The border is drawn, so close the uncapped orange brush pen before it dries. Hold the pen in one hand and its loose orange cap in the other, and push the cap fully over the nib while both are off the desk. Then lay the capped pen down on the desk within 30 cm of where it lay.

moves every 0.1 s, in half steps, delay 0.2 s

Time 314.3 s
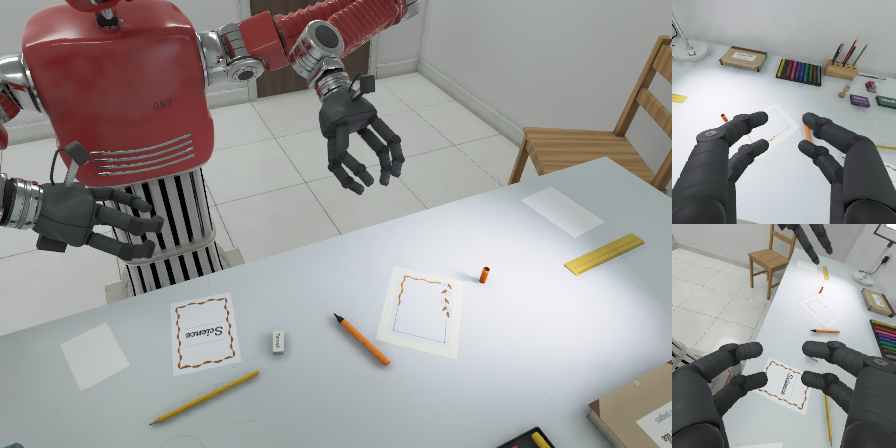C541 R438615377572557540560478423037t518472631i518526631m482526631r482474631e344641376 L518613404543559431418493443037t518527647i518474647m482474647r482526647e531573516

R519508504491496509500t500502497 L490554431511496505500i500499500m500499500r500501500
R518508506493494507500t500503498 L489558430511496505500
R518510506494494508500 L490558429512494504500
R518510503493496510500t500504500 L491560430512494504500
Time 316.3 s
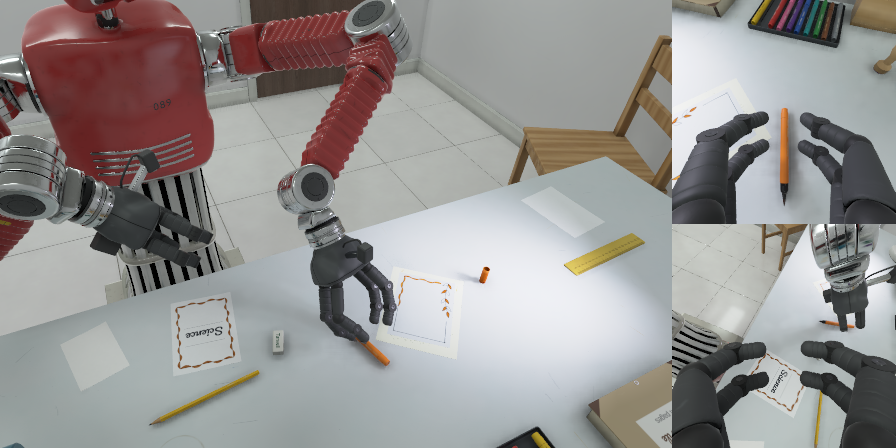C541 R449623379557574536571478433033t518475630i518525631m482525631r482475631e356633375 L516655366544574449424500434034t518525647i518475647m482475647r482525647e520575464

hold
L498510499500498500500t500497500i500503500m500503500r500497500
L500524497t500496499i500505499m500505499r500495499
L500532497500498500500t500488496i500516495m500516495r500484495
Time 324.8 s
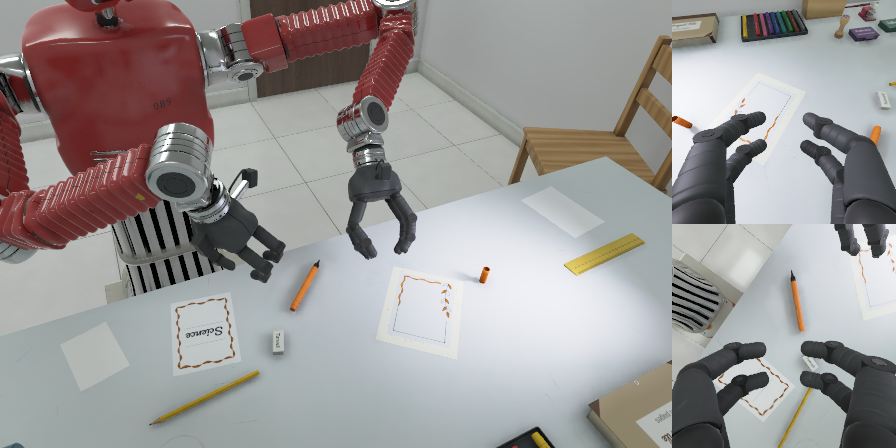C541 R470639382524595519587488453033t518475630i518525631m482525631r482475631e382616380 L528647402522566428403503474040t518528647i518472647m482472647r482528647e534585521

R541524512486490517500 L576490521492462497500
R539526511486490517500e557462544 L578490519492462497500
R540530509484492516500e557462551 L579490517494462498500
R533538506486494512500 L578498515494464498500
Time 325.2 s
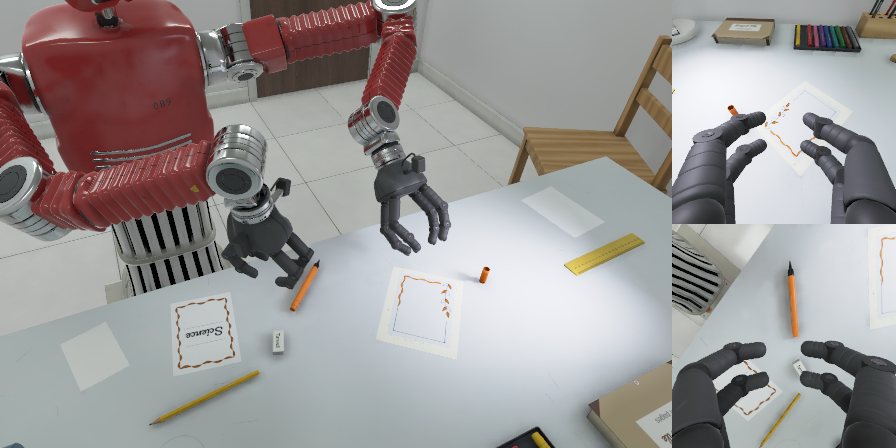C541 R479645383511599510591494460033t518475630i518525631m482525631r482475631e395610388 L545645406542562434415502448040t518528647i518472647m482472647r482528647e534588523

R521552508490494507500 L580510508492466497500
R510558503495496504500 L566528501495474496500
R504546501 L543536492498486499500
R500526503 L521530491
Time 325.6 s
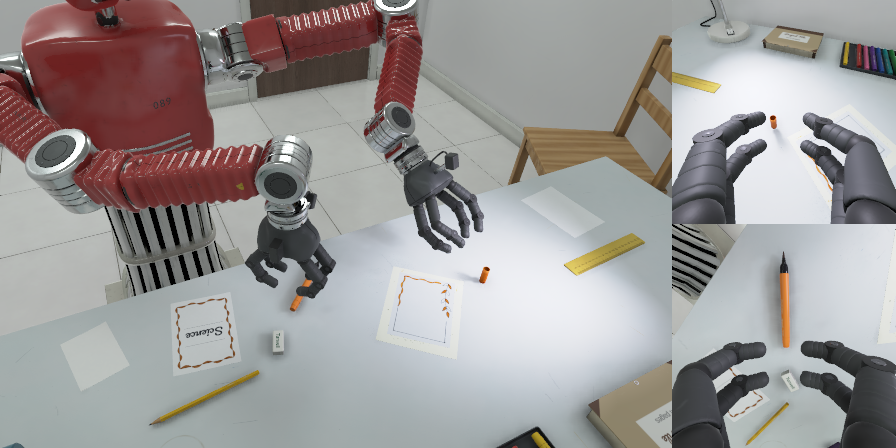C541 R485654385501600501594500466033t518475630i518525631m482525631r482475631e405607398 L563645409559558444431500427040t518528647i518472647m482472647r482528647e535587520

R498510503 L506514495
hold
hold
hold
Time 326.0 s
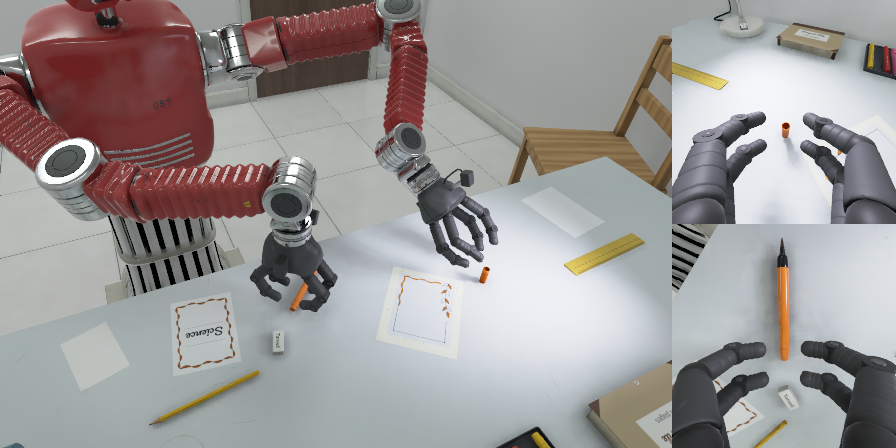C541 R486661385500600500594500466033t518475630i518525631m482525631r482475631e405611399 L569652407563558447436500423040t518528647i518472647m482472647r482528647e535587514

R500508500499500502500t500503500i500497500m500497500r500503500 L506506495
R500522500t500504500i500495500m500495500r500505500 L511516488t500498500i500502500m500502500r500498500
R500528503t500504500i500496500m500496500r500504500 L514520483t500495500i500505500m500505500r500495500
R500526503500502500500t500503498i500494497m500494497r500506497 L517516483t500495500m500505500r500495500
R499518502t500499500i500499500m500499500r500501500 L520512482t500495500i500505500m500505500r500495500
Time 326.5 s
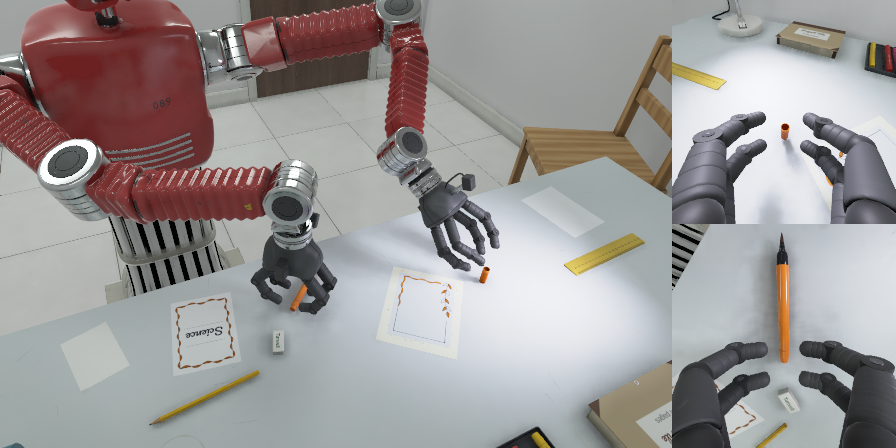C541 R486664385499600500594500466029t518478630i518522631m482522631r482478631e406612399 L570654406563558447436500423040t518528647i518472647m482472647r482528647e535586512

R499512502i500499500m500499500r500501500 L522510484t500497499i500504499m500504499r500496499
Rt500503499i500493498m500493498r500507498 L513504489t500493498i500509497m500510497r500490497
Rt500501501i500501501m500501501r500499501 Lt500499500i500500501m500501500r500499500
Lt500497499i500503499m500504499r500496499
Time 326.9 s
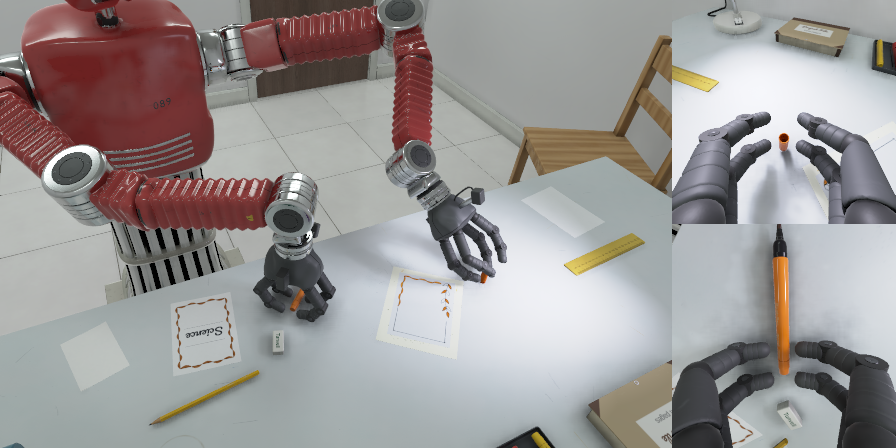C541 R486668385499600500594501465024t518479630i518519630m482519630r482481630e406614400 L574658402563558447436500423028t518522647i518478646m482478647r482522647e535586506

Rt500499501 Lt500503501i500497501m500496501r500504501
L499496502m500497501r500503501
Li500498501
Rt500503500i500499500m500498500r500502500 L499496502501502498500t500499501i500500501m500500501r500500501
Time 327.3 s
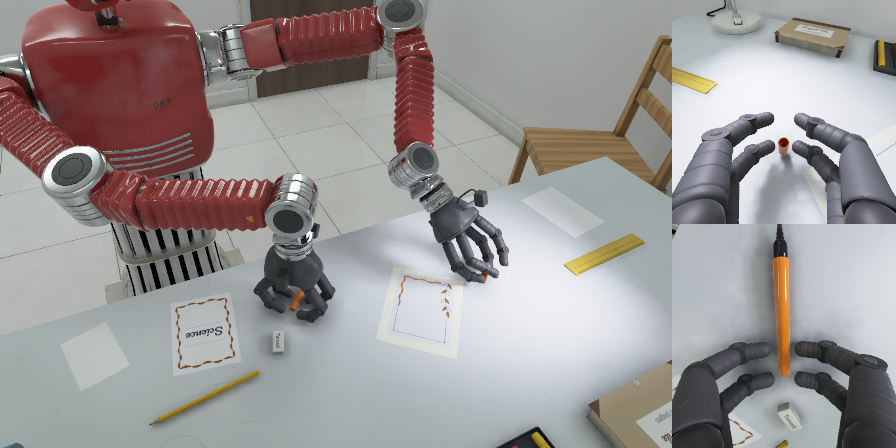C541 R486669385499600500594501465023t518480631i518519630m482519630r482481631e406614400 L575658401563558447436500423021t518519646i518481645m482482645r482518645e535586505

Rt500506500i500495500m500495500r500505500 Lt500495500i500504500m500504500r500496500
Rr500505500 L499496502498500499500m500505500r500495500
Rt500504500i500495500m500495500r500505500 Lt500494500i500505500m500505500r500495500
Rt500503500i500495500m500495500r500505500 Lt500495500i500504500m500505500r500495500
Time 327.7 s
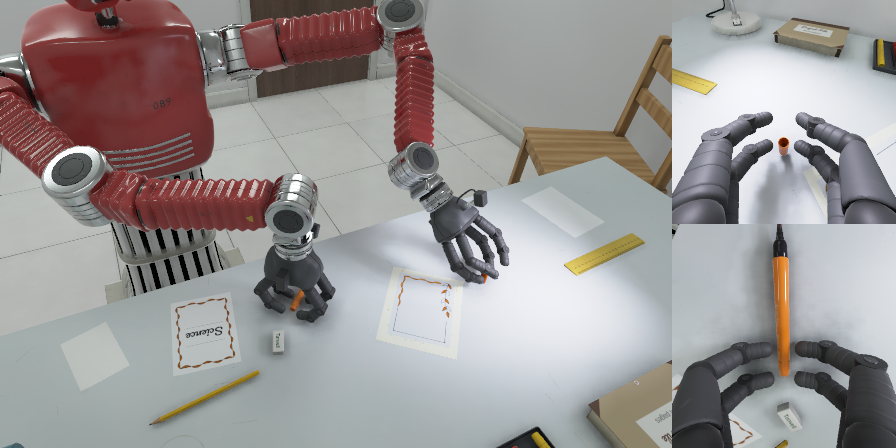C541 R486669385499600500594500465019t518483631i518518630m482518631r482482631e406614400 L575658401563557447435501424023t518519647i518480646m482480647r482520647e535586506

Ri500495500m500495500r500505500 Lt500495500i500504500m500505500r500495500
Rt500501500i500498500m500495500r500505500 Lt500495500i500505500m500505500r500495500
Rt500498500i500501500m500495500r500505500 Lt500495500m500502500r500498500
Rm500495500r500505500 Lt500495500i500504500m500500499r500500499
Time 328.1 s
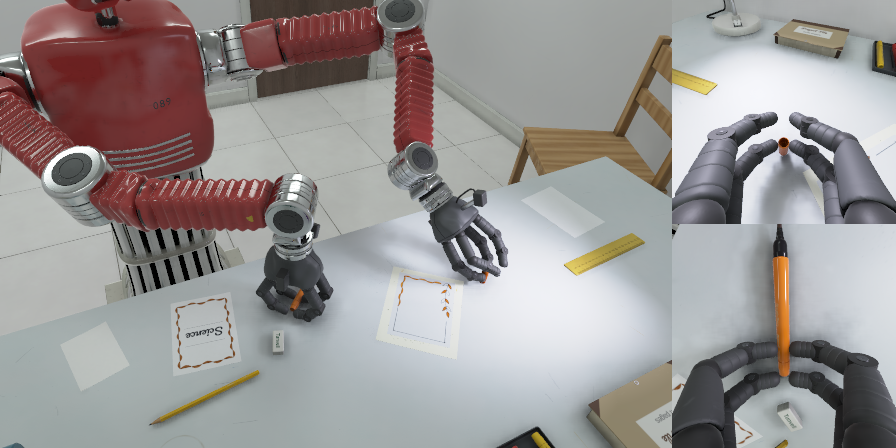C541 R486668385499600500594501465009t518487631i518513631m482512631r482488631e406614400 L575658401563557447435500424010t518512647i518486646m482486647r482514647e535586506

Rt500501500i500499500m500499500r500501500 Lt500495500i500505500m500500499r500500499
Rt500506497i500491496m500494496r500506496
Rt500510495i500486493m500489492r500511492 Li500505500
Rt500508496i500489494m500491494r500509494 Lt500497499i500503499m500503499r500497499
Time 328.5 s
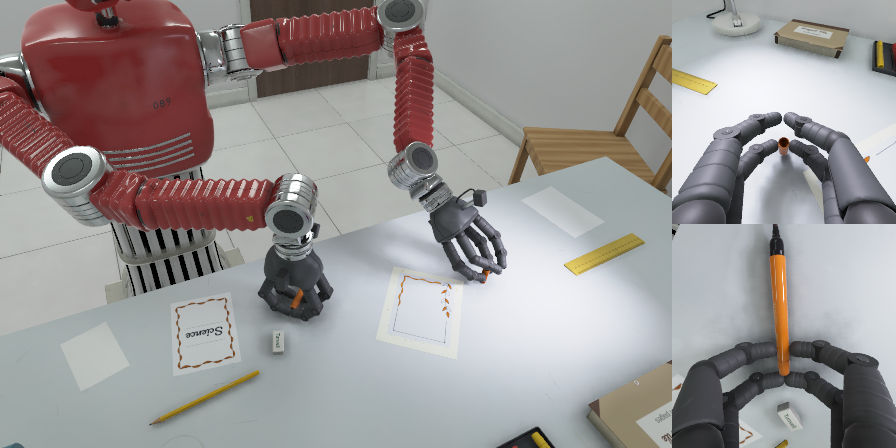C541 R486668385499600500594501465011t518486631i518513631m482507631r482493631e406614400 L575658401563557447435500424000t518506647i518490647m482486647r482514647e535586506

R499490502t500505497i500492496m500494496r500506496 L499492502t500496498i500505497m500505498r500494498
R499484502 L499486502
R500476500m500494497 L499478502t500496498i500505498m500505499
R500470500 L499470502
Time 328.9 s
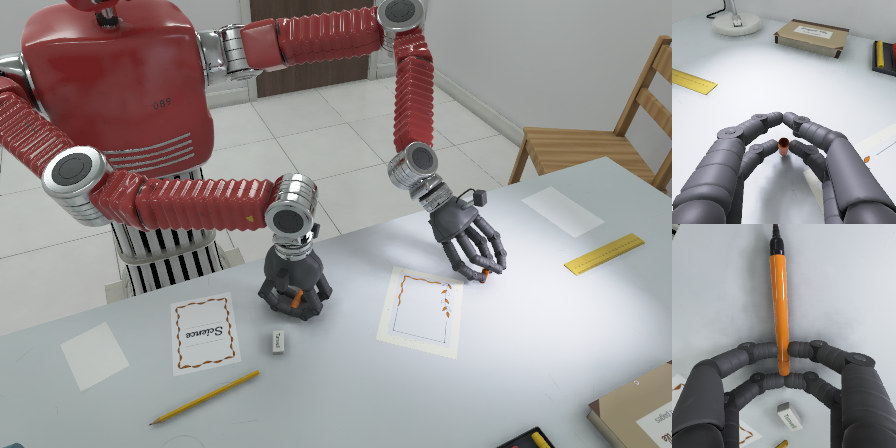C541 R486668385499600500594501465007t518488630i518511630m482506629r482494629e406614400 L575657401563557447435500424000t518505647i518492647m482487646r482513646e535586506

R499462502 L499462502e499496512
R498460503 L499460502m500505498
R499472502 L499474502
L500488500
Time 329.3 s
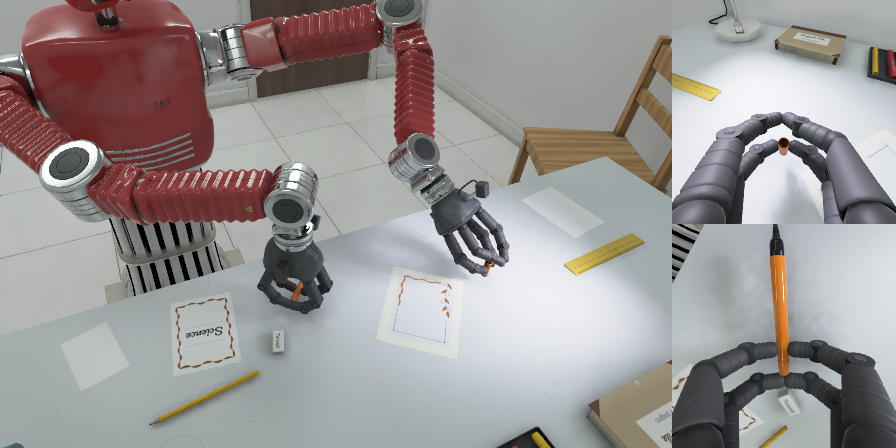C541 R486663385499600500594500465007t518488630i518511630m482506629r482494629e406611399 L575652401563557447435500424000t518504647i518492647m482487647r482513646e535585508

hold
Li500505498
L496496502502500501500
R497494500501498496500 L486492505503504507500t500497498
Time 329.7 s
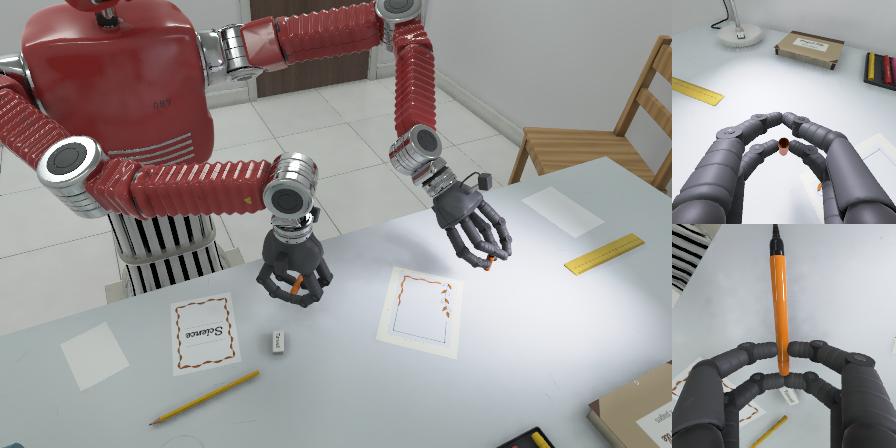C541 R486659385499600500594501465007t518488630i518511630m482506629r482494629e406610399 L575649401563557447435500424000t518504647i518492647m482488646r482513646e535584509

R494492501501496491500 L474488506502508514500
R490488497503496485500e463508459 L460484511504514522500
R487484498506494482500 L446482513503518530500i500504498
R485482497507492480500t500506497i500491495m500493496r500507496 L441478514504520532500t500497499
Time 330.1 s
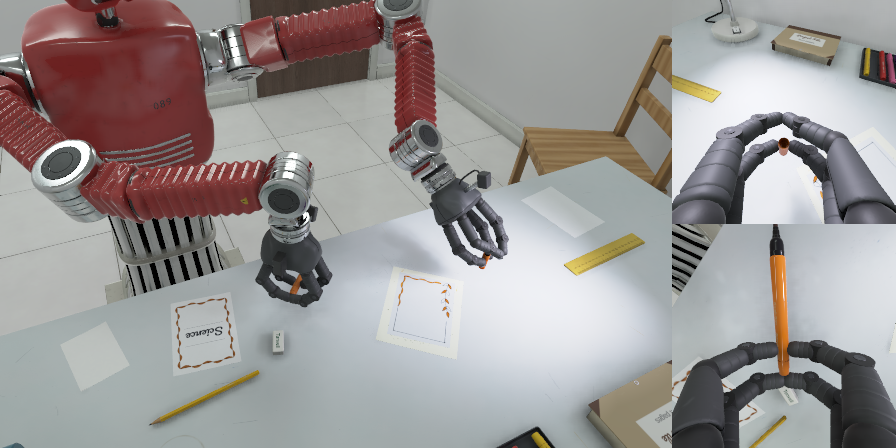C541 R486659385502600500594498467007t518488630i518511630m482506629r482494629e404611397 L572648402558561446433498426000t518504646i518492647m482488646r482513646e535583511

R487482498507492480500t500505498i500492496m500494497 L441478514505520534500
R487484498506494482500 L441480514507520532500
R488484496507494480500t500505497 L441480514505520534500
R487484498507492480500 L441480514505520534500
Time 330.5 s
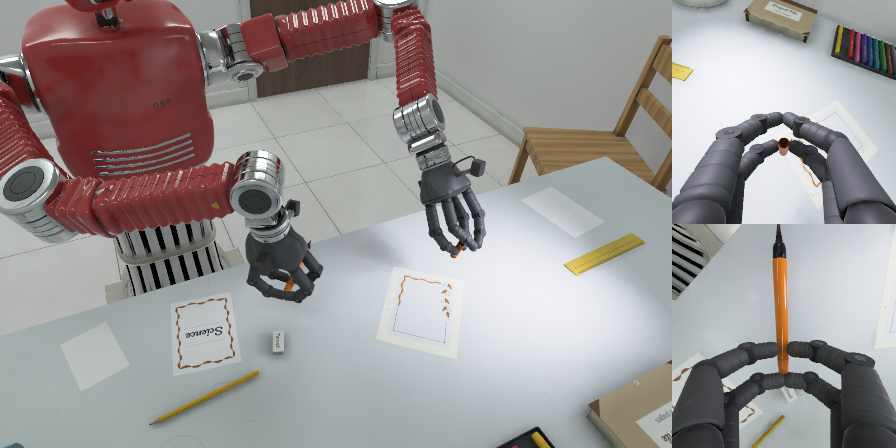C541 R483656384516599505595486471006t518488630i518510630m482506629r482494629e394614388 L560645404535573442426484435000t518505646i518492646m482488646r482513646e534582518

R487484498507492480500 L441480514507520535500
R487484498507492480500 L441480514507520535500t500498498
R488486496506494482500 L442480512505520534500
R488484496504494481500 L440482511505522534500
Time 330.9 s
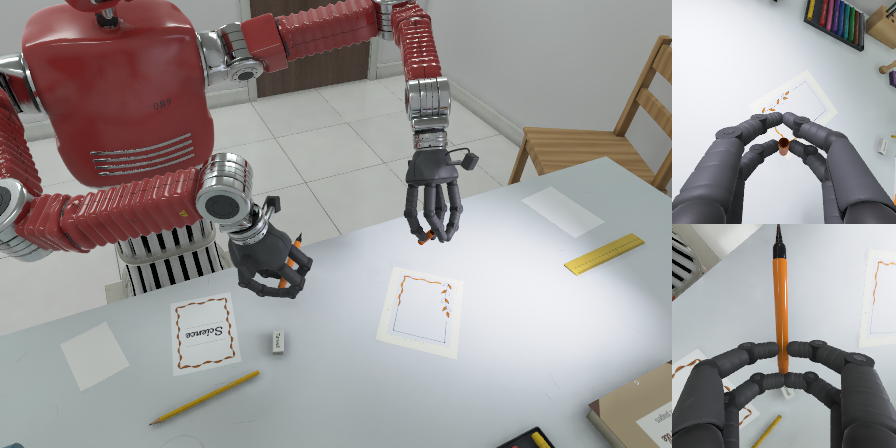C541 R481653383530595511593473475006t518488631i518510631m482506629r482494629e384618382 L546642407507581442422468445000t518504646i518492646m482488646r482513646e534583522

R487484498507492480500 L442482512505520534500t500497499
R487484498507492480500 L441482514505520534500
R488486496507492480500 L441482514505520534500
R488484496507494480500 L442482512505520534500
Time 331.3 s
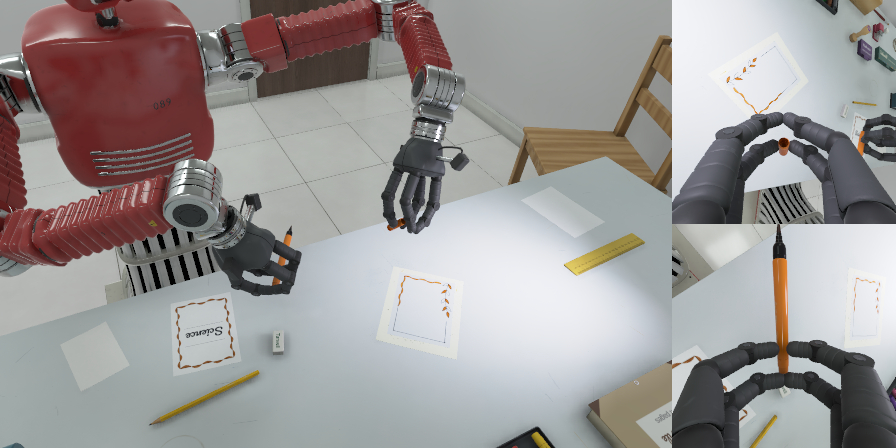C541 R479650383543589516590461479006t518488631i518510631m482506629r482494629e376623379 L533638410479582447425452455000t518505646i518492646m482488646r482513646e534584522

R488486499506494482500 L442484512507520532500
R488484499506492482500 L442482512505520534500i500503499
R488486496507492480500 L440482511505520534500
R488484496505492479500 L440484511505520534500
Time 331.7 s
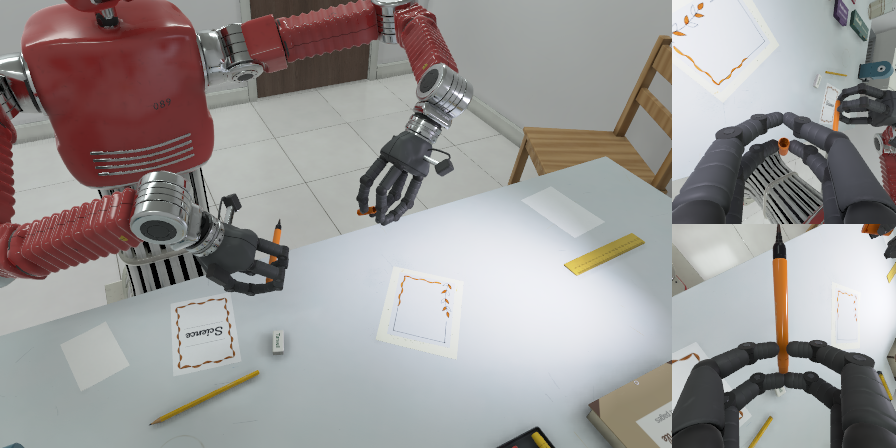C541 R477647382554581522584449481006t518488631i518510631m482506629r482494629e369629377 L519635413452576456432436463000t518505646i518492646m482488646r482513646e534585520

R487486498507494480500 L440484511505520531500t500498499
R488484499507494480500 L439484513505520534500
R488486496507492480500 L439484513505520534500
R488486496505492479500 L440484511505520534500e504514474
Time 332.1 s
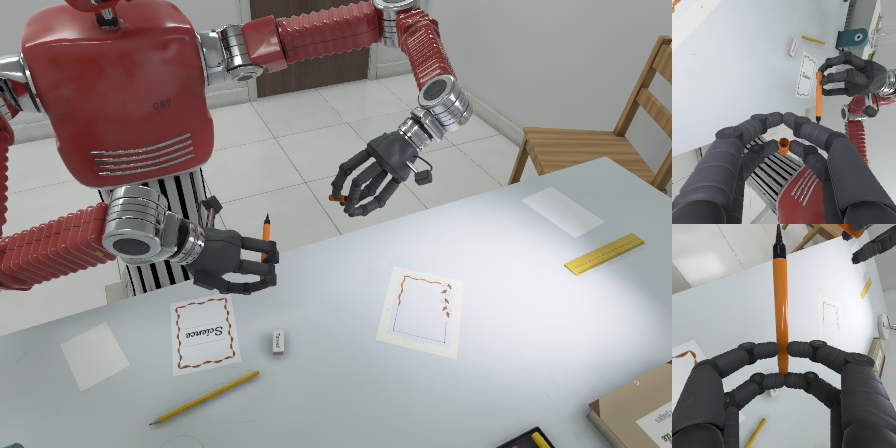C541 R475644381564571529577438483006t518488631i518510631m482506629r482494629e363634377 L506631415430563467444423469000t518505646i518492646m482488646r482513646e535585515

R488486499505492479500 L440484511505520534500
R487484498506494482500e478518504 L439486513505520534500
R490484497506494482500e479516505 L439484513505520534500
R490484497507492480500 L439484513505520534500
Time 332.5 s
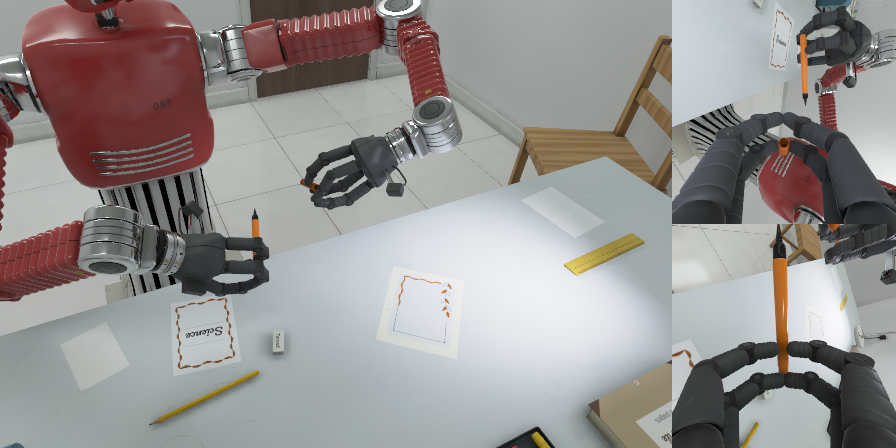C541 R472641381572560536568428484006t518488631i518510631m482506629r482494629e358640378 L493628418412545482461412473000t518505646i518492646m482488646r482513646e535587509

R490488497507492480500 L437486512505520534500
R488486496505492479500 L439486510505520534500e496498458
R488486499505492479500 L437486512505520534500e493492448
R488484499507494480500 L437486512507520532500e489486443
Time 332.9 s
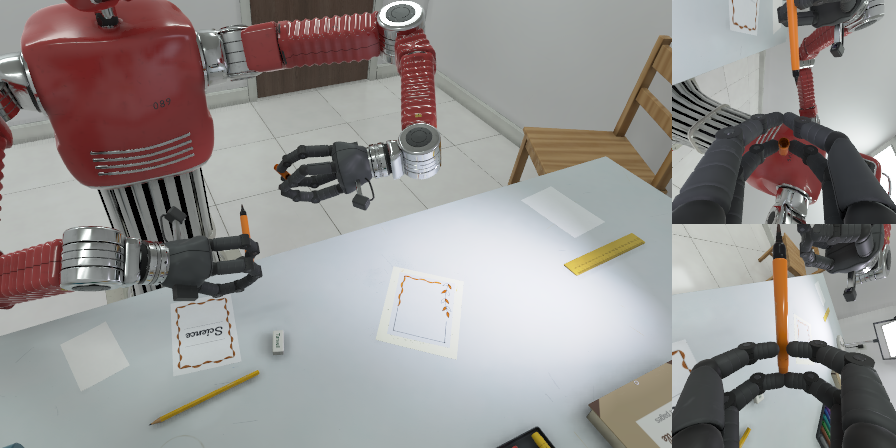C541 R470638380577548542558420484006t518488631i518510631m482506629r482494629e354644379 L480625421403522497479406473000t518505646i518492646m482488646r482513646e536589502

R491486499507494480500 L436486510505520531500e488488442
R494488501506492482500 L431490497503516527500e484498429
R499490504506492482500 L425496481504512522500t500497499
R510496510504496488500 L435506460502508514500
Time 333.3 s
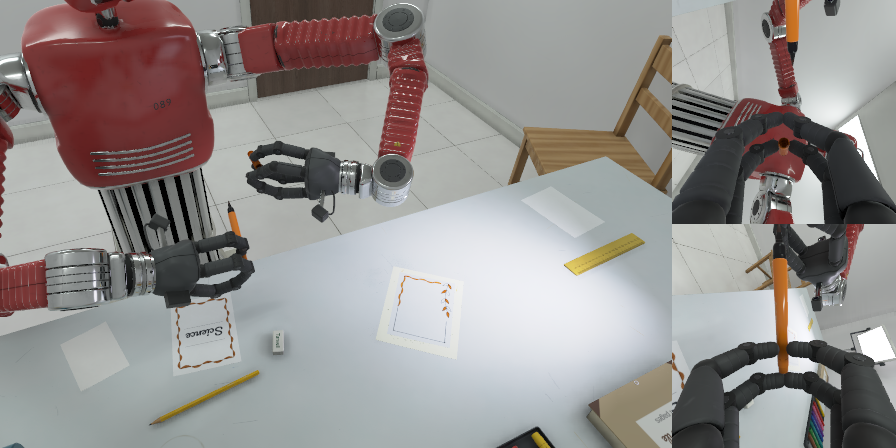C541 R468635379581534548546413483006t518488630i518510631m482506629r482494629e352649382 L466621423401498512498404471000t518505646i518492646m482488646r482513646e533586490

R518500513502498494500 L451510448
R515500511 L482512450
L505512459
L513508472
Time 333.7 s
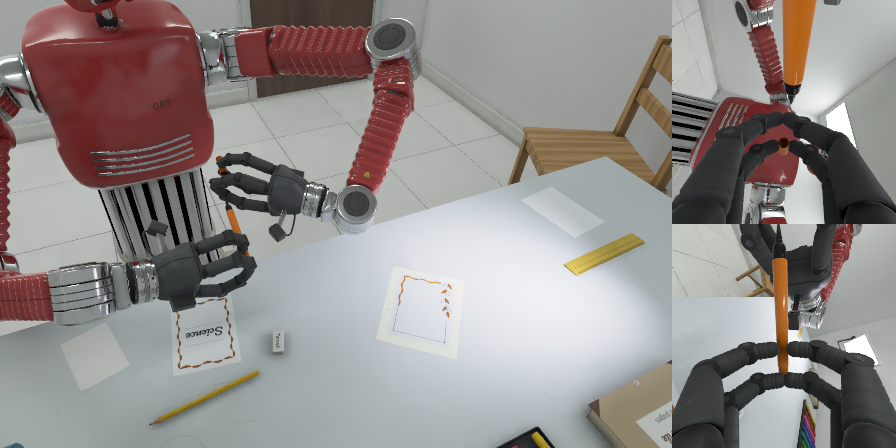C541 R470635381582525551539409482006t518488630i518510631m482506629r482494629e354653384 L453622416403487519507405469000t518505646i518492646m482488646r482513646e529588474

L508504481
hold
hold
hold
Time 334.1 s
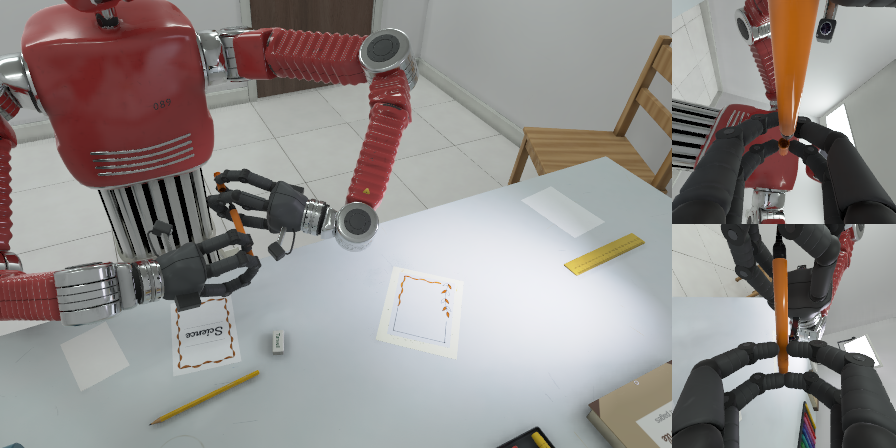C541 R471635381582525552538409482006t518488630i518510631m482506629r482494629e355653384 L454624409403487519507405469000t518505646i518492646m482488646r482513646e526591468

L509498494503498502500
L516500484506498502500
L514502483
L509502484
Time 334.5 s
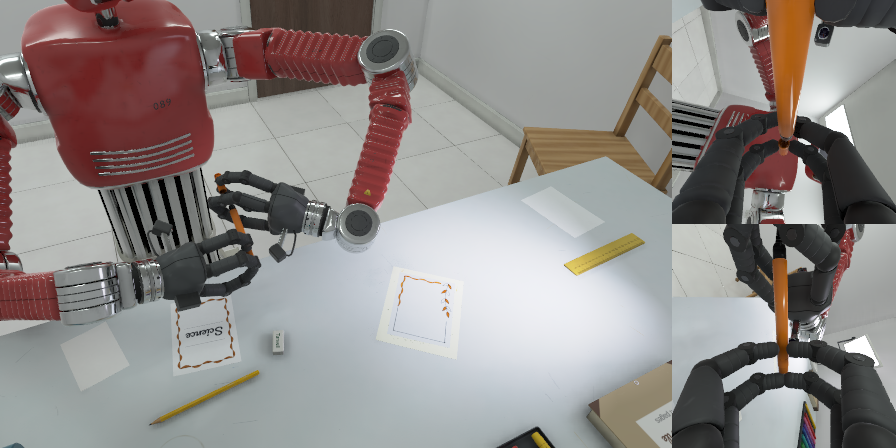C541 R471635381582525552538409482006t518488630i518510631m482506629r482494629e355653384 L455624408403486518507405468000t518505646i518492646m482488646r482513646e526591467

L507504483
L507504483
L506504485
L505502489
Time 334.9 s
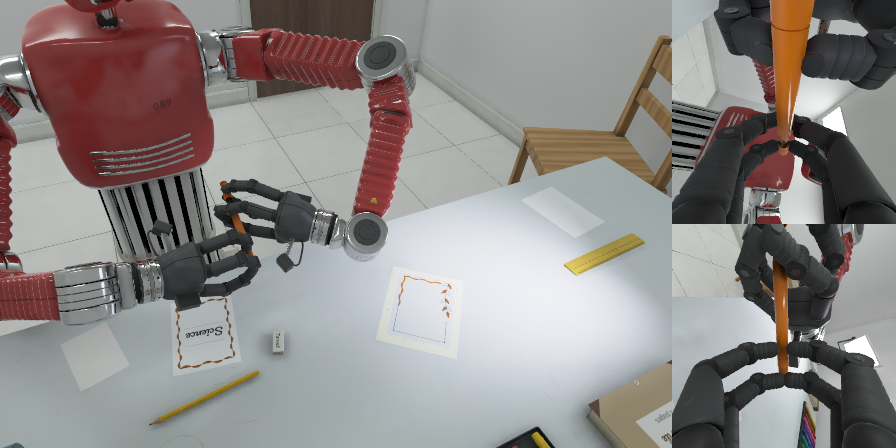C541 R471635381582525552539409482006t518488630i518510631m482506629r482494629e355653384 L457626404403486517508406467000t518505646i518492646m482488646r482513646e525593464

L504500491
L503500492
L502500494
Lt500498499
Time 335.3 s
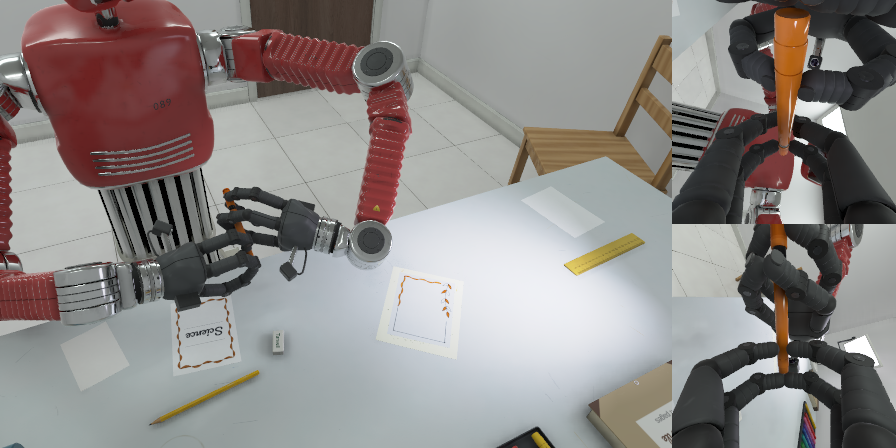C541 R471635381582525552539409482006t518488630i518510631m482506629r482494629e355653384 L459627401403486517508406466000t518505646i518492646m482488646r482513646e523594462

L500498500t500502499i500499499m500502499r500498499
Lt500510500i500493500m500497500r500502500
Lt500515500i500488500m500495500r500505500
Lt500512501i500490501m500494500r500505500
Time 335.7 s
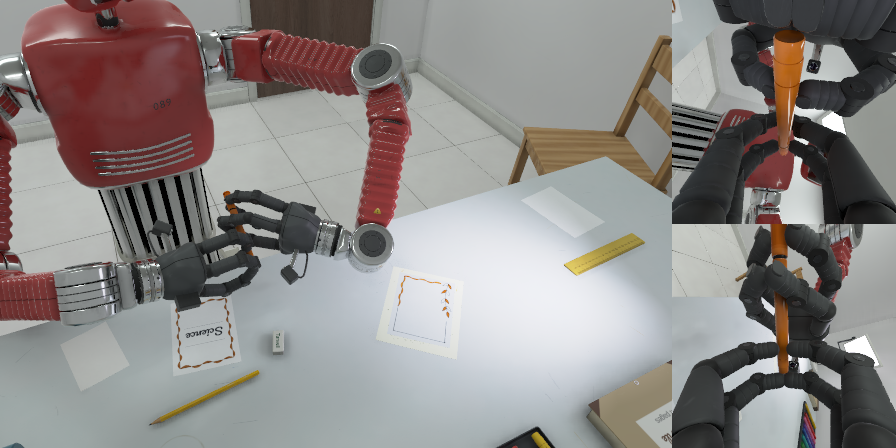C541 R471635381582525552539409482006t518488630i518510631m482506629r482494629e355653384 L459627400403486517508406467000t518505646i518492646m482487646r482513646e523595461

Lm500496500
L500496503500498500500m500497500r500503500
L499494509501488496500t500502500i500498500m500498500r500503500
L498492516501474491500t500501500
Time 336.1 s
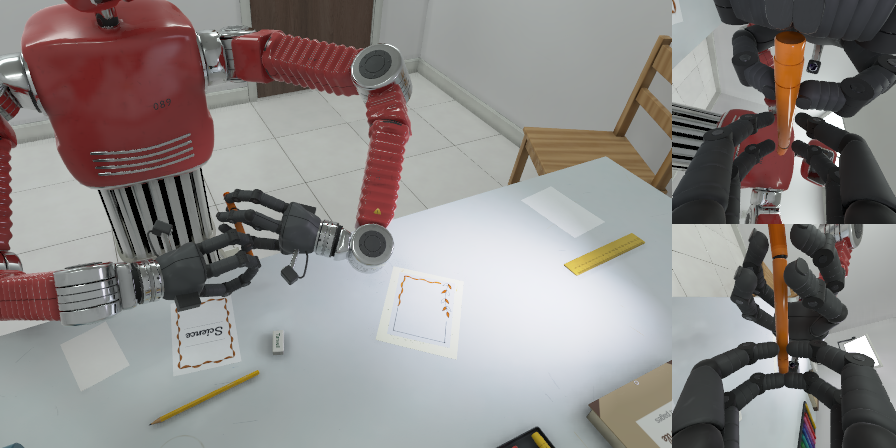C541 R471635381582525552539409482006t518488630i518510631m482506629r482494629e355653384 L459627400403486517508406467023t518520647i518481646m482482646r482518646e523595461

L498490520503468490500
L499490522504468488500
L499490519502470487500
L499490519501470488500
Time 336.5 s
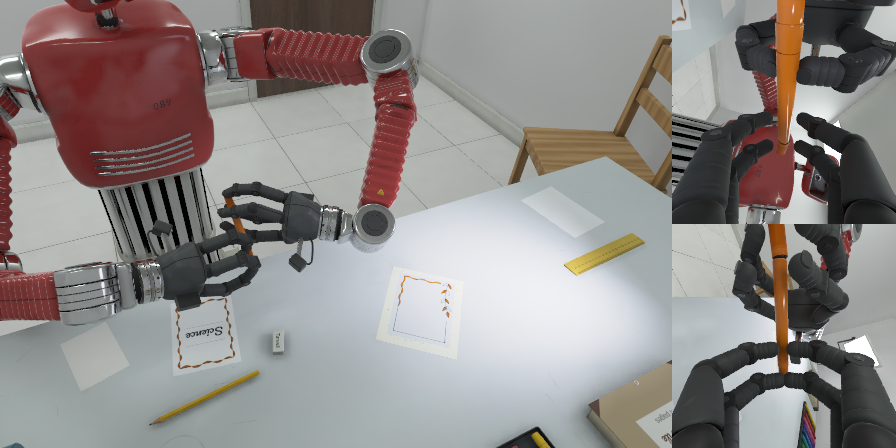C541 R471635382582525552538409482006t518488630i518510631m482506629r482494629e355653384 L459627402400491502508406467026t518521647i518479646m482480646r482520646e528591471

L498490520503468490500
L498492520504468488500
L496490519502468487500
L497490518503472490500
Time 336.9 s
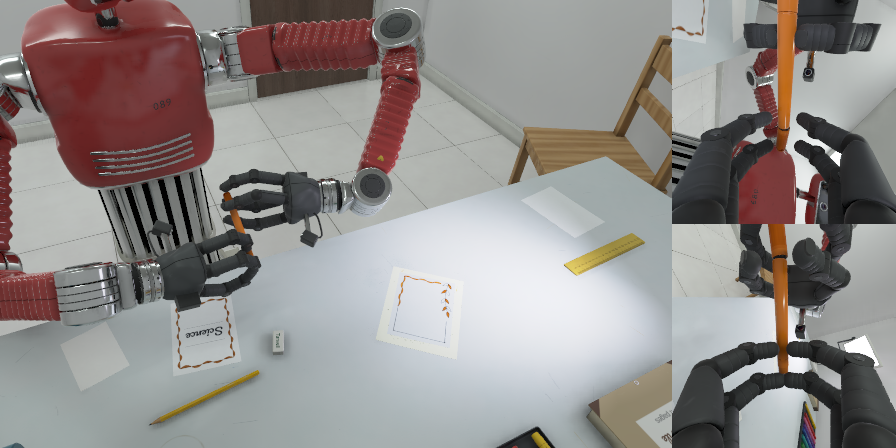C541 R471635381582525552538409482006t518488630i518510631m482506629r482494629e355653384 L459625405402499479508406467026t518521647i518479646m482480646r482521646e533587488

L499494512502482494500
L499496504
hold
hold
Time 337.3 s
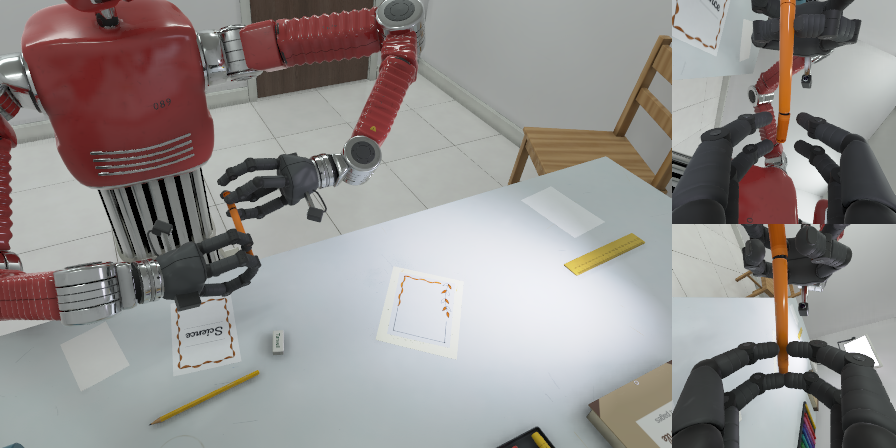C541 R471635382582525552538409482006t518488630i518510631m482506629r482494629e355653384 L459624408409507460508406467026t518521647i518479646m482480646r482521646e535586502

Lt500498500i500501500m500501500r500499500
Lt500495500i500505500m500504500r500496500
Lt500495500
Lt500495500i500505500m500504500r500495500
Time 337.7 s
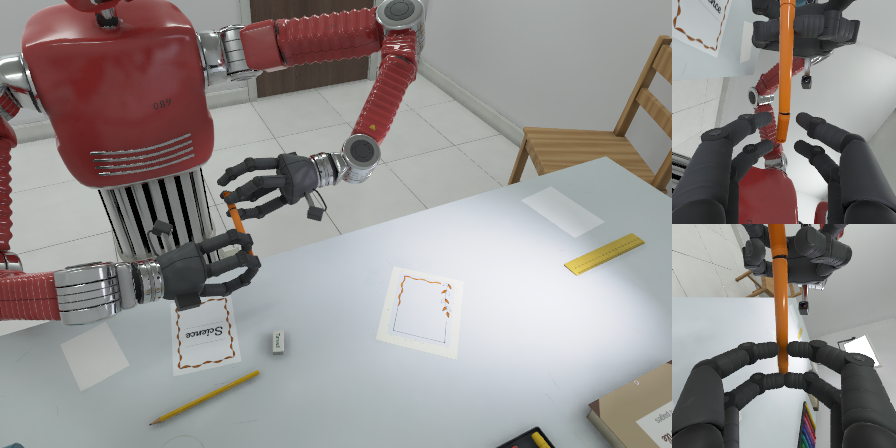C541 R471635381582525552539409482006t518488630i518510631m482506629r482494629e355653384 L459624408409507459508406467024t518520647i518480646m482480646r482520646e535586503

Lt500495500i500505500m500504500r500495500
Lt500495500i500505500m500504500r500495500
Lt500495500i500505500m500504500r500495500
Lt500500499i500500499m500504500r500495500
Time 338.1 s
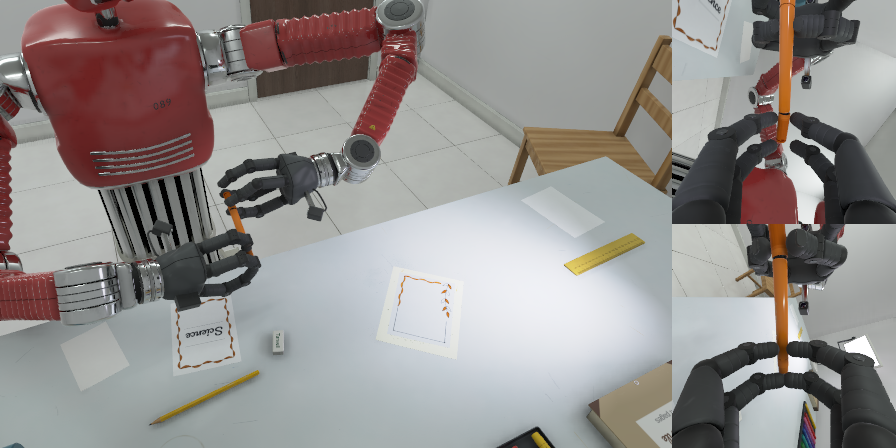C541 R471635381582525552539409482006t518488630i518510631m482506629r482494629e355653384 L459624408409507460508406467011t518513647i518486647m482485646r482514646e535586503

Lt500501499i500500499m500504500r500495500
Lm500504500r500495500
Lm500505500r500495500
Lm500505500
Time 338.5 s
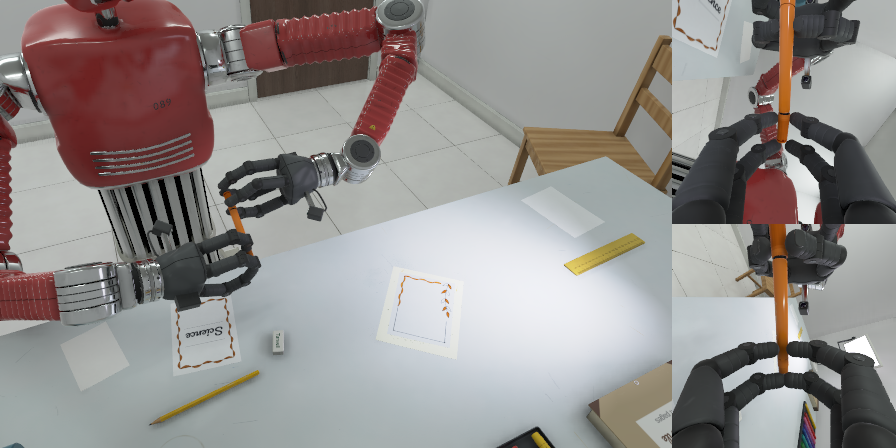C541 R471635381582525552539409482006t518488630i518510631m482506629r482494629e355653384 L459624408409507460508406467011t518513646i518486646m482490646r482509647e535586503

Li500501500m500501500
Lt500496499i500507498m500505497r500494497
hold
Lt500496499r500494497
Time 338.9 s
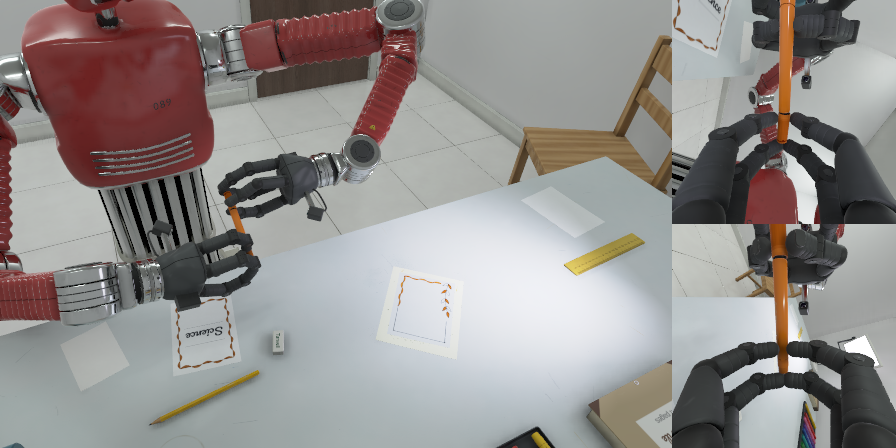C541 R471635381582525552539409482006t518488630i518510631m482506629r482494629e355653384 L459624408409507460508406467011t518513646i518486646m482492647r482506647e535586503

Lm500505498
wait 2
R498496506500498500500 L501498498
R497496508501494498500 L502500497
R499494509504490498500 L502500494
